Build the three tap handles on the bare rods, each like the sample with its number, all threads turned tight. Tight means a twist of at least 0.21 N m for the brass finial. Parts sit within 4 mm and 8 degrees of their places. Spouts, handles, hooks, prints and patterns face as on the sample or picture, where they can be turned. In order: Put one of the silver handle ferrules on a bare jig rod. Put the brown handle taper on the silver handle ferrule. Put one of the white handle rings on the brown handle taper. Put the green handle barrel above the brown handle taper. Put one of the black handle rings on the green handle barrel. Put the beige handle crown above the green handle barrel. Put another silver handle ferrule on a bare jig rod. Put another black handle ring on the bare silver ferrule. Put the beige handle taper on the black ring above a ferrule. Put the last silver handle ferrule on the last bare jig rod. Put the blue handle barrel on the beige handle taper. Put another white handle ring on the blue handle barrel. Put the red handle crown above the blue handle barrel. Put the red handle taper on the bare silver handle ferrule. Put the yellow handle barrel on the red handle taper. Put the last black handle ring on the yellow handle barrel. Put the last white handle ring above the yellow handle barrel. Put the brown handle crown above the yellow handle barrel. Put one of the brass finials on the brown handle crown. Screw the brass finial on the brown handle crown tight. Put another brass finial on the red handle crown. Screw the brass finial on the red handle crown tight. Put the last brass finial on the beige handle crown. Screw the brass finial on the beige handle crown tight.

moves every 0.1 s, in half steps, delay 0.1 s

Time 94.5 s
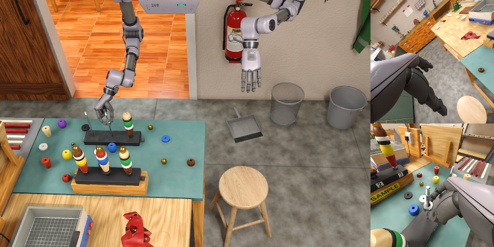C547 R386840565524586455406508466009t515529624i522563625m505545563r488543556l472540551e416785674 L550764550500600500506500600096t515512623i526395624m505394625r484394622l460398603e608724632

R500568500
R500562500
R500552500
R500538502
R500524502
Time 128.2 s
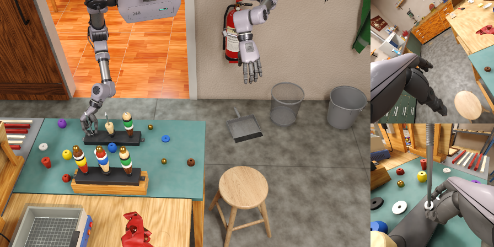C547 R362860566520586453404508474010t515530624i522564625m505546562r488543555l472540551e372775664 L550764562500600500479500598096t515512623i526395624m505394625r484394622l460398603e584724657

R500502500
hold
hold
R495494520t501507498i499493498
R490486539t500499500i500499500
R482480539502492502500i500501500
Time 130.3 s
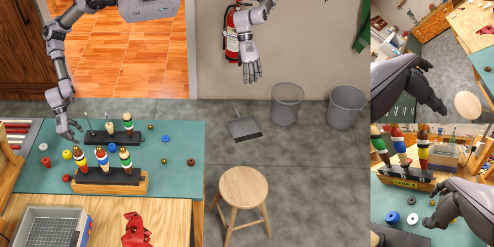C547 R355839540550586500489507401036t515511624i524581625m505543574r489540566l473538560e326756635 L550764562500600500479500598096t515512623i526395624m505394625r484394622l460398603e584724657

R551510445500434500500
R556516459498432498500
R557522475500432500500
R558526491500432500500
R554528503500432500500
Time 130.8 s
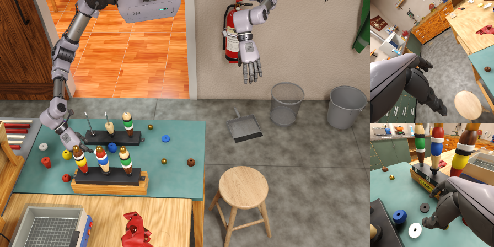C547 R369843528542586528548506412036t515511624i524581625m505543574r489540566l473538560e342770609 L550764562500600500479500598096t515512623i526395624m505394625r484394622l460398603e584724657

R555534517500430502500
R553534521500434502500
R550532527500442500500
R540526526500452500500
R525520523500466502500
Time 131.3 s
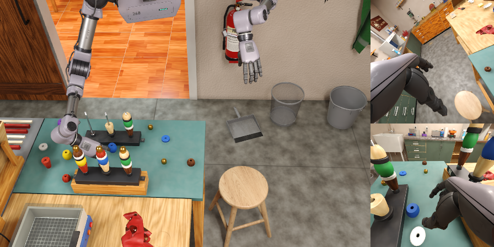C547 R383851532519587546589505455036t515511624i524581625m505543574r489540566l473538560e363775590 L550764562500600500479500598096t515512623i526395624m505394625r484394622l460398603e584724657

R517510511500480502500
R506504506500490502500
hold
hold
hold
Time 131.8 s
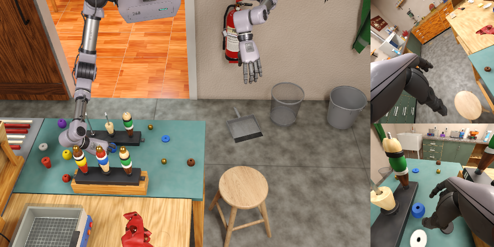C547 R386854536509587549596506472036t515511624i524581625m505543574r489540566l473538560e370776587 L550764562500600500479500598096t515512623i526395624m505394625r484394622l460398603e584724657

hold
R505518518
R510534533502500500500
R512544539
R510544529
R505536520
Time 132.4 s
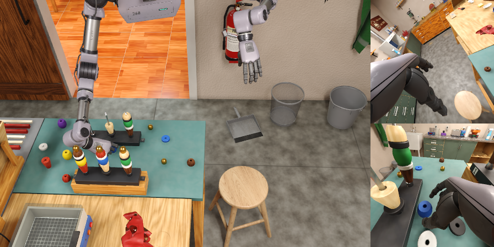C547 R388861542510586550596506472036t515511624i524581625m505543574r489540566l473538560e371777589 L550764562500600500479500598096t515512623i526395624m505394625r484394622l460398603e584724657

R502524508
R502512502
hold
hold
hold
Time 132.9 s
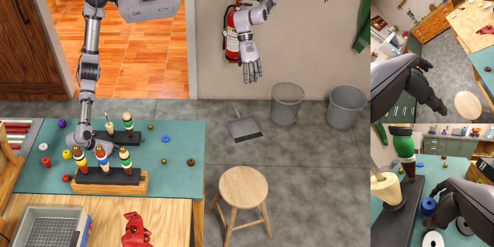C547 R389865544509586550596506472036t515511624i524581625m505543574r489540566l473538560e373777588 L550764562500600500479500598096t515512623i526395624m505394625r484394622l460398603e584724657

hold
Rt500503500i500498500
Rt500506500i499495500
hold
Rt500504500i500495500
Rt500503500i500495500
Rt500503500i500495500
Rt500503500i500495500
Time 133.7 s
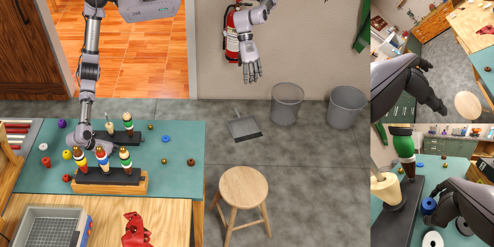C547 R389865544509586550596506472027t515517624i523575626m505543574r489540566l473538560e373777588 L550764562500600500479500598096t515512623i526395624m505394625r484394622l460398603e584724657

Rt500502500i500498500
Rt501507499i500493499m500500498r500500498l500500499
Rt501513498i499488497m500500497r500500497l500500497
R500496500t501514498i499487497m500500497
R500478498t501516497i499485496m500500497r500500497
R498456498500502500500i499486497m500500497r500500497l500500498
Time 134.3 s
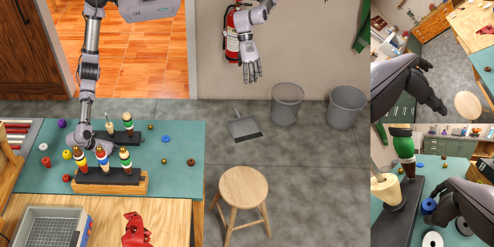C547 R389865544509586550596506472024t514519624i523572625m505543571r489540563l473538557e373778588 L550764562500600500479500598096t515512623i526395624m505394625r484394622l460398603e584724657

R496432500500504500500t503515497m500500497l500500498
R494414502500506500500m500500497r500500497l500500498
R492402506m500500497l500500498
R489404513502502500500
R487406515502500500500m500500497r500501497l500501498
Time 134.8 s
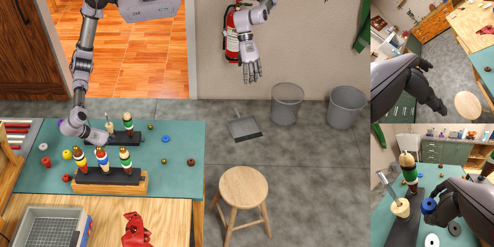C547 R388843545510587549595506469023t514520624i523573626m505543566r489540559l473538554e362779602 L550764562500600500479500598096t515512623i526395624m505394625r484394622l460398603e584724657

R487404517502498498500
R487408519502498498500
R487412521m500501498r500501499l500501498
R489424523502502500500
R493442520502504500500
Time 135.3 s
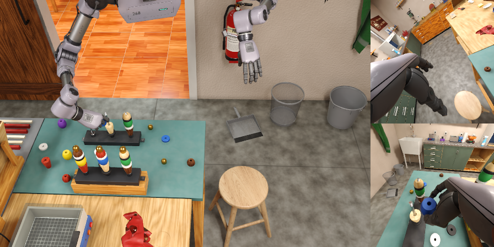C547 R384818550509587549595507470024t514520624i523573626m505544563r488542556l473539552e343771610 L550764562500600500479500598096t515512623i526395624m505394625r484394622l460398603e584724657

R497462516
R499476510502502498500
R500488504
hold
hold
